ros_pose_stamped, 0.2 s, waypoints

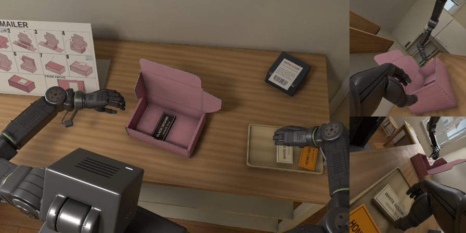R 567 -290 63, 29 9 -95, -29 96 0, 62, tips 12 2 105, 18 77 105, 3 76 106, -10 77 102, -23 76 91. L 437 275 112, 29 -57 -77, -36 68 -64, 30, tips 13 -18 105, 18 -60 106, 3 -61 105, -11 -61 102, -23 -63 92. Base. Camera 38 -197 1140, 39 24 -89, 42 -91 -6
right_pose: {position: {x: 0.5670, y: -0.2905, z: 0.0625}, orientation: {x: -0.144, y: 0.977, z: 0.023, w: 0.154}}
right_gripper: {position: 0.0619}
right_thumb: {thumb_x: 0.0123, thumb_y: 0.0019, thumb_z: 0.1047}
right_index: {index_x: 0.0177, index_y: 0.0766, index_z: 0.1054}
right_middle: {middle_x: 0.0031, middle_y: 0.0761, middle_z: 0.1058}
right_ring: {ring_x: -0.0104, ring_y: 0.0768, ring_z: 0.1019}
right_little: {little_x: -0.0226, little_y: 0.0756, little_z: 0.0914}
left_pose: {position: {x: 0.4372, y: 0.2745, z: 0.1120}, orientation: {x: -0.224, y: 0.914, z: -0.329, w: 0.080}}
left_gripper: {position: 0.0301}
left_thumb: {thumb_x: 0.0128, thumb_y: -0.0180, thumb_z: 0.1048}
left_index: {index_x: 0.0176, index_y: -0.0603, index_z: 0.1055}
left_middle: {middle_x: 0.0034, middle_y: -0.0610, middle_z: 0.1053}
left_ring: {ring_x: -0.0108, ring_y: -0.0608, ring_z: 0.1022}
left_little: {little_x: -0.0229, little_y: -0.0627, little_z: 0.0918}
base: {forward: 0.0000, left: 0.0000, turn_left: 0.000}

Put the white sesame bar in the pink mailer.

right_pose: {position: {x: 0.5667, y: -0.2905, z: 0.0528}, orientation: {x: -0.144, y: 0.977, z: 0.023, w: 0.154}}
right_thumb: {thumb_x: 0.0124, thumb_y: 0.0017, thumb_z: 0.1047}
right_index: {index_x: 0.0176, index_y: 0.0760, index_z: 0.1054}
right_middle: {middle_x: 0.0032, middle_y: 0.0755, middle_z: 0.1059}
right_ring: {ring_x: -0.0104, ring_y: 0.0770, ring_z: 0.1019}
right_little: {little_x: -0.0234, little_y: 0.0787, little_z: 0.0900}
left_pose: {position: {x: 0.4372, y: 0.2747, z: 0.1120}, orientation: {x: -0.224, y: 0.914, z: -0.329, w: 0.080}}
left_gripper: {position: 0.0304}
left_thumb: {thumb_x: 0.0128, thumb_y: -0.0177, thumb_z: 0.1048}
left_index: {index_x: 0.0176, index_y: -0.0607, index_z: 0.1058}
left_middle: {middle_x: 0.0034, middle_y: -0.0611, middle_z: 0.1053}
left_ring: {ring_x: -0.0109, ring_y: -0.0607, ring_z: 0.1022}
left_little: {little_x: -0.0229, little_y: -0.0625, little_z: 0.0918}
